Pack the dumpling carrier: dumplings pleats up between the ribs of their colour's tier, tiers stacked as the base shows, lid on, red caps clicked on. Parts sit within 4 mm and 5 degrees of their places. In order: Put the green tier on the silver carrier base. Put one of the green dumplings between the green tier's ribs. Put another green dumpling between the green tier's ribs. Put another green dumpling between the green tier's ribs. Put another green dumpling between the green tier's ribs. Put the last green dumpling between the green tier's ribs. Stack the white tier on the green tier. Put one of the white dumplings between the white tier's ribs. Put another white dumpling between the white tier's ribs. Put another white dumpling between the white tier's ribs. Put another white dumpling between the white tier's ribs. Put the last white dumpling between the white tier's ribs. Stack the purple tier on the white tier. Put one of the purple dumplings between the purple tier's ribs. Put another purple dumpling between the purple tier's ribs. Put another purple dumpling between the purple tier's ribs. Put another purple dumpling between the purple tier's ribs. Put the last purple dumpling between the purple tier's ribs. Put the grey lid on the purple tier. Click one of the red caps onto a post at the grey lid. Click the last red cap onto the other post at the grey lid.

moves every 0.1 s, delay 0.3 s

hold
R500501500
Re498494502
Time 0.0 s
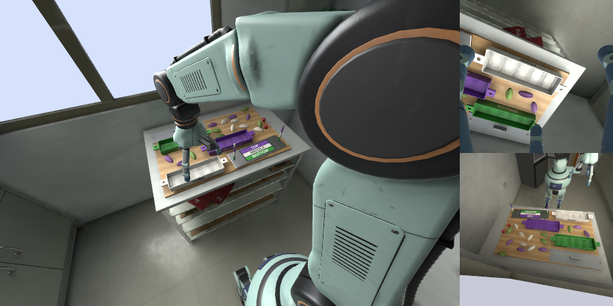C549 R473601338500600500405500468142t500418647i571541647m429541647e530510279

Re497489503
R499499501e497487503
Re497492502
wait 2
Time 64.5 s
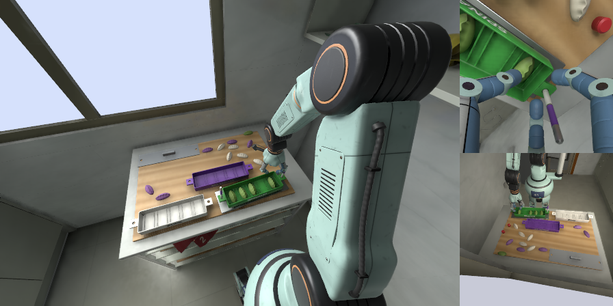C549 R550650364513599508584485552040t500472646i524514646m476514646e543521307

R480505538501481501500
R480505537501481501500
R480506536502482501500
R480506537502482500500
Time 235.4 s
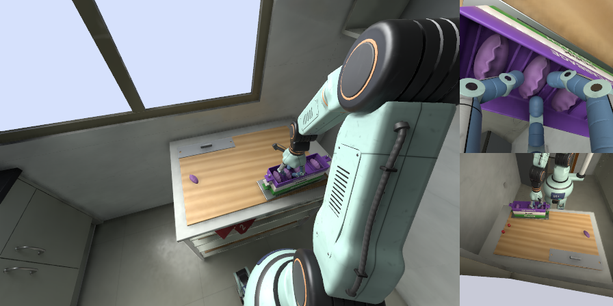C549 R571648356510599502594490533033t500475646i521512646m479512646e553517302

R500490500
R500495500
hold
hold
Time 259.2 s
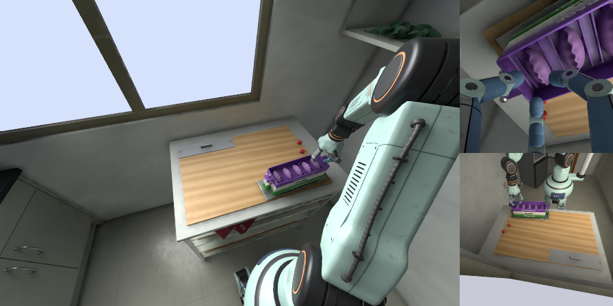C549 R607640369505600509422498562034t500475646i521513647m479512647e570523306

R455501516501505502500
R450505518500506502500
R450506518500507502500
R451506518501506502500
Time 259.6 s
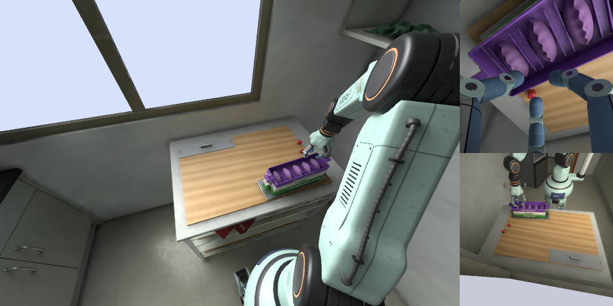C549 R593638374504599510426496567034t500475646i521513647m479512647e564522307

R450506518501506502500
R449507518501506502500
R450506518501506503500
R450506518500506503500
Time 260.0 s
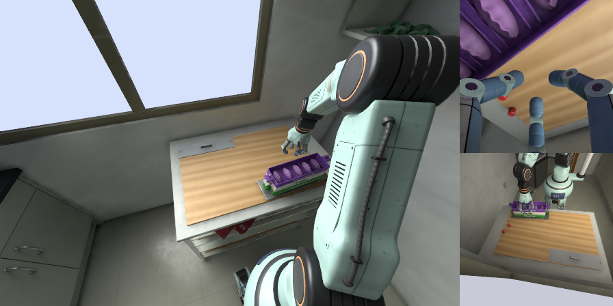C549 R574641381503600510432495573034t500475646i521513647m479512647e558523310

R450506518501506502500
R450507518501506502500
R450506518501506502500
R450507518500507503500
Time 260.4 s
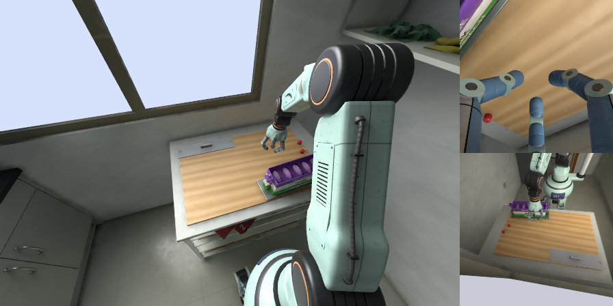C549 R549644391501599510440492580034t500475646i521513647m479512647e547528316

R450506518500506503500
R450506518501506502500
R450506518501506502500
R450507517501506502500
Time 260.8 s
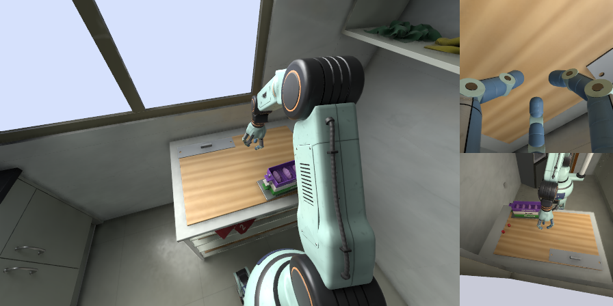C549 R528647399499599510448490585034t500475646i521513647m479512647e538535322

R451507518501506502500
R450506518500506503500
R450506518500506503500
R450507518501507502500
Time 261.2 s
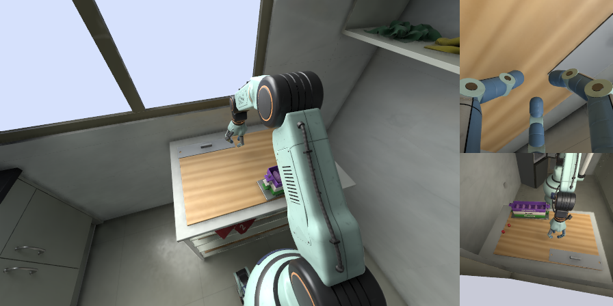C549 R506649407498599512457489590034t500475646i521513647m479512647e528544327

R450507518501507502500
R451508518501506502500
R455511516501505502500
R461513514501504502500
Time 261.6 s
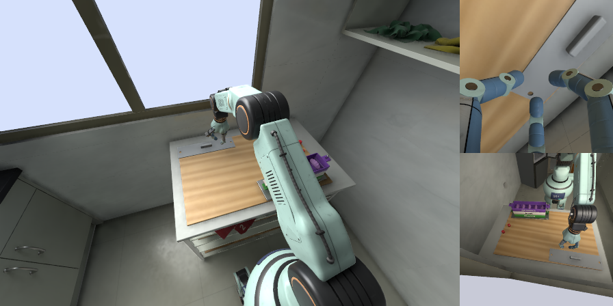C549 R487652414496599512465488593034t500475646i521513647m479512647e520554331

R474513510501503502500
R486513506
R496507503500501501500
R499502501
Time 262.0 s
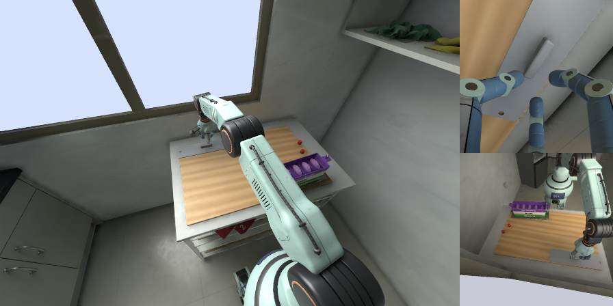C549 R468657420495599512473487595034t500475646i521513647m479512647e509580336

hold
hold
R500507501
R500514501
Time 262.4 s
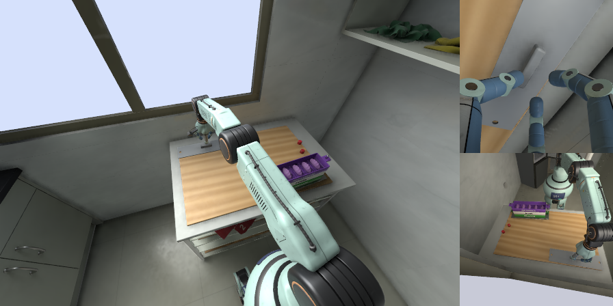C549 R466659421494599512474487596034t500475646i521513647m479512647e508584336

R500521500
R500523500
R500519500
R500513500
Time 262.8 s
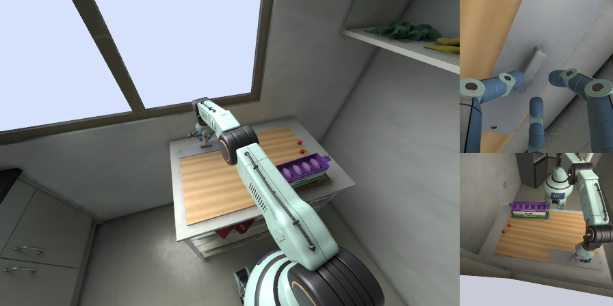C549 R466663421494599512474487596034t500475646i521513647m479512647e508586337

R500506500
hold
hold
Rt500504501i496497500m505497500
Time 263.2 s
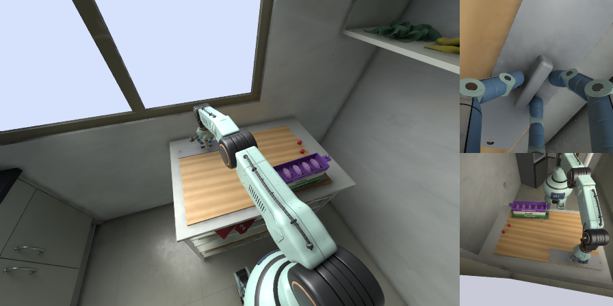C549 R466670421494599512474486596034t500475646i521513647m479512647e508592337

hold
Rt500504500i496497500
Rt500506500i495497500m505497500
Rt500506500i495497500m505497500
Rt500500499i495497500m506496500
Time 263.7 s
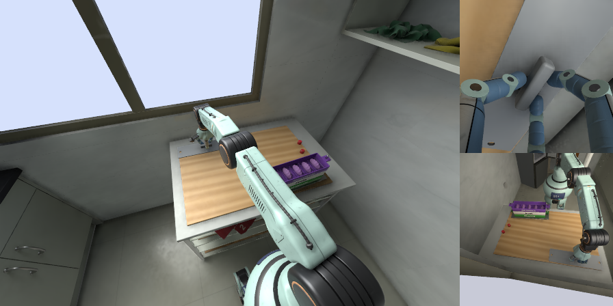C549 R466670421494599512474487596026t500479647i518510647m482510647e508592337

Rt500499499i494496499m507495499
Ri493495499m507495498
Ri494496499m507495498
Ri494496499m507495499
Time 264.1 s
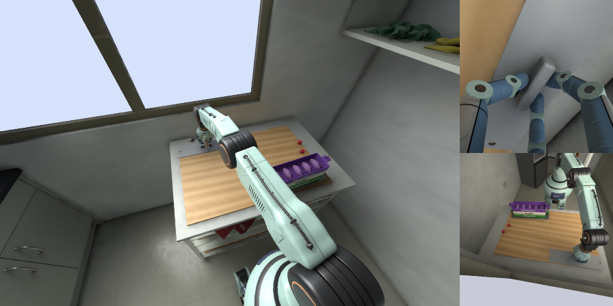C549 R466671421494599512474487596020t500480647i515509648m486509648e508592337

Rt500501500i498498499
Rt500501500m507495499
Rt500504499i494496497m506495496
Rt500509497i489493494m510493493
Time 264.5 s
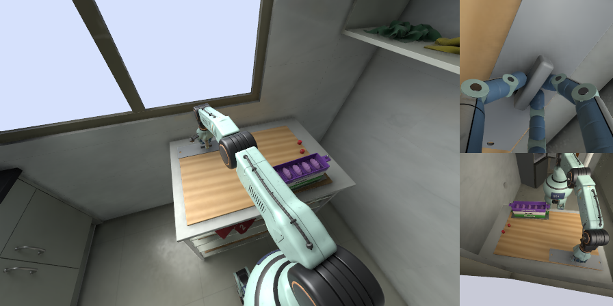C549 R466670421494599512474487596015t500478647i511507648m490507649e508592337

Rt500513494i485490490m514490489
Ri487490491
Ri488490492m512489491
Rt500512495i489490493m511489492
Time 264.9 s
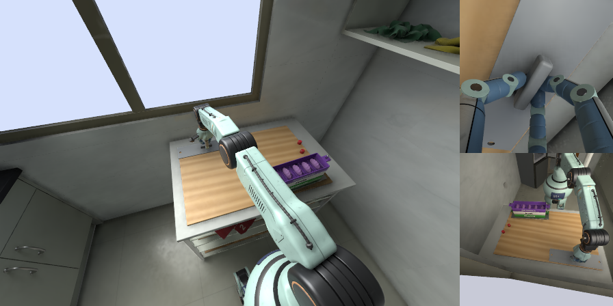C549 R466671421494599512474487596010t500479646i507506646m494506647e508592337

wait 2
R500495501
R501488500i490489493m510488492
R506479497
R513473494
R527473488501499500500
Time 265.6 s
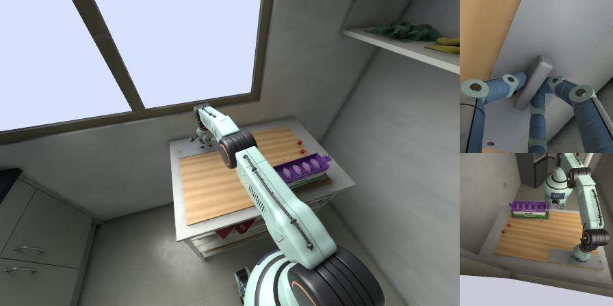C549 R467669421494599512474487596010t500478647i507505646m494505647e508590337

R539476481i488492492m514491491
R546479476
R548484474499499500500
R548487474
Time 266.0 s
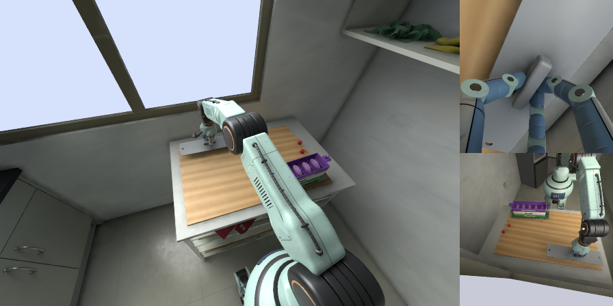C549 R477658416494599514473485595010t500478647i507505646m494505647e514564334

R549487474
R549487475
R549487475499499499500
R548487476
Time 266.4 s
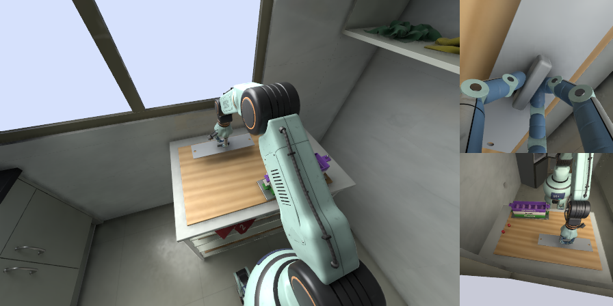C549 R498651405493599514472485595009t500478647i507505646m494505647e525544326

R548487476499499500500
R548487476
R549486475
R549486475499499499500
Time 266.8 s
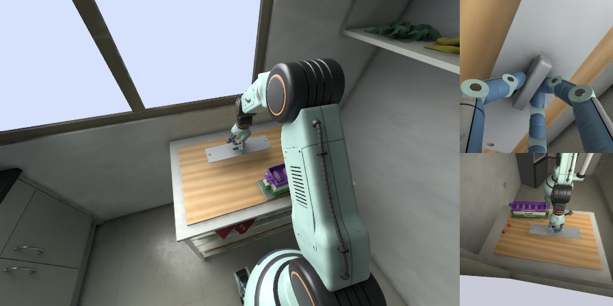C549 R519646394493599513471485595009t500478647i507505646m494505647e536531318

R548487476
R548487476
R548487476
R549487476500499500500
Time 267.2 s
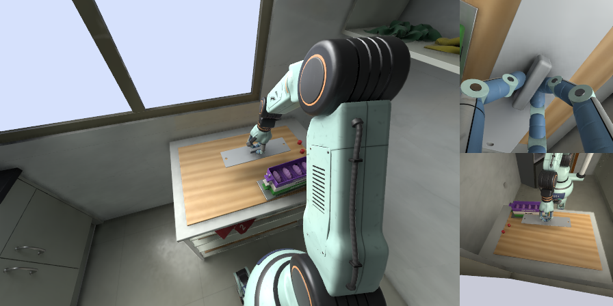C549 R538641384493599513470485594009t500478647i507505646m494505647e543524311

R549487476
R548487476499499499500
R547489477
R541494479
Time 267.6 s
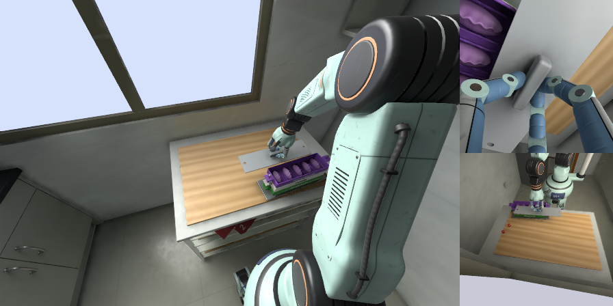C549 R561634372492599513469485594009t500478647i507505646m494505647e553516300

R534499483
R522504489
R512507495500499500500
R505506498
